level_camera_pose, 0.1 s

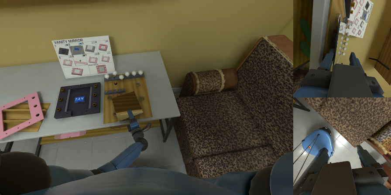R 510 767 -92, 0 100 0, 90 0 -44, 94. L -111 834 399, -36 14 92, -5 -99 13, 52. Base. Camera 884, 0 84 54, 100 0 0
R628692227500600500590500456094 L472708350464514592495401513052 B500500500

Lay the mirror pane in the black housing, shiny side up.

L472708350464514592495401513012
